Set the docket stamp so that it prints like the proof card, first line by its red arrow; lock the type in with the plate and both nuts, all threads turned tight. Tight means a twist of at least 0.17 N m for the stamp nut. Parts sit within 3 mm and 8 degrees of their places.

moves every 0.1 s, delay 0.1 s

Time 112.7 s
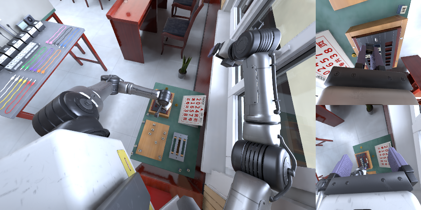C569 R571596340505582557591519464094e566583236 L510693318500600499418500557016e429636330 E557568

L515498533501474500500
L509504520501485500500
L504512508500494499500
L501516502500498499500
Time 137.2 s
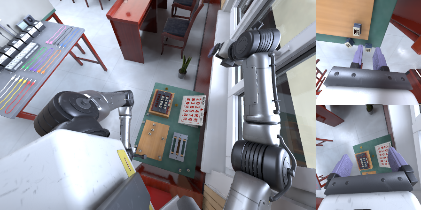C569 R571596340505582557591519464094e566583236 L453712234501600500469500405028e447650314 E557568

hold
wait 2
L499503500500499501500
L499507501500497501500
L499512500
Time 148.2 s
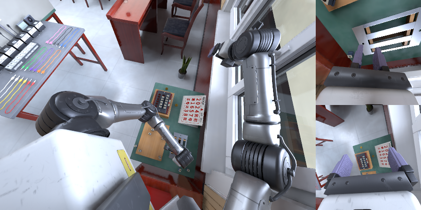C569 R571596340505582557591519464094e566583236 L534706229500600500564500577028e481651294 E557568

L504516451500486500500
L504512464500490500500
L503507478500494500500
L501503491
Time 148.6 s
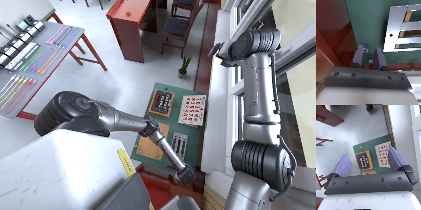C569 R571596340505582556591519464094e566583236 L535711210500600500550500587028e483654274 E557568

hold
hold
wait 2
L501503499
L502507499
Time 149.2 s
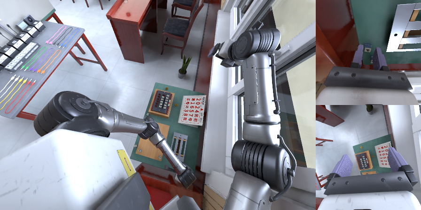C569 R571596340505582557591519464094e566583236 L535712209500600500549500587028e484654271 E557568

L502512499499500499500
L501515500
L500513500500500500500
L500509500
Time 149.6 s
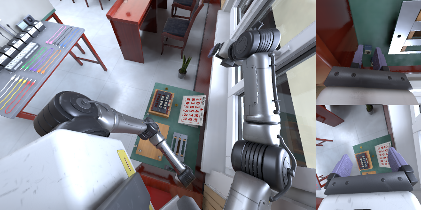C569 R571596340505582557591519464094e566583236 L536716209500600499549500587028e483655270 E557568

L501505500
L500502500
hold
L500500500500500500479
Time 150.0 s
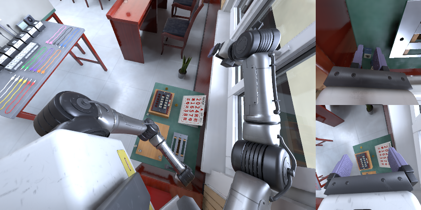C569 R571596340505582557591519464094e566583236 L536719209500600500549500587028e483655269 E557568

L500500500
hold
hold
hold
hold
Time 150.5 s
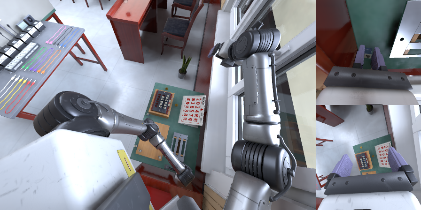C569 R571596340505582557591519464094e566583236 L536719209500600500549500587018e483655269 E557568

hold
hold
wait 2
L500493500
L499487503
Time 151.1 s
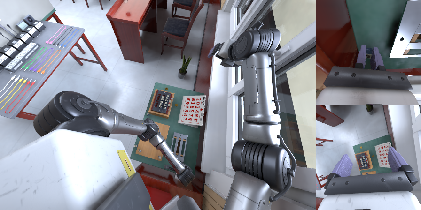C569 R571596340505582557591519464094e566583236 L536719209500600500549500587016e483655269 E557568

L498485511500503500500
L496488523500506500500
L494489539500511500500e496496542
L491490553500514500500e493492554
